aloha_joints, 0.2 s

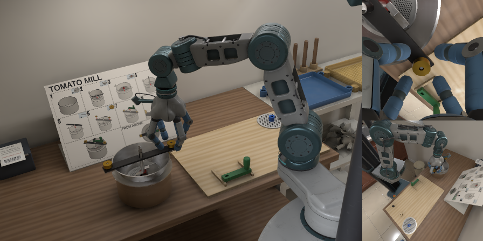R joints 21 -52 13 96 0 71 130, 537 134 152, 0 0 -100, -15 -99 0, 52, tips 0 -36 157, 35 0 157, 0 36 157, -36 0 157. Torso joints 556. Camera -303 773 861, 66 -54 -52, -66 -75 -6
[0.371, -0.912, 0.230, 1.678, -0.007, 1.236, 2.271, 0.33, 0.000, -0.036, 0.157, 0.035, 0.000, 0.157, 0.000, 0.036, 0.157, -0.036, 0.000, 0.157, 0.556]

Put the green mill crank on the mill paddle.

[0.390, -0.928, 0.172, 1.695, -0.008, 1.278, 2.217, 0.33, 0.000, -0.037, 0.157, 0.035, 0.000, 0.157, 0.000, 0.036, 0.157, -0.036, 0.000, 0.157, 0.556]
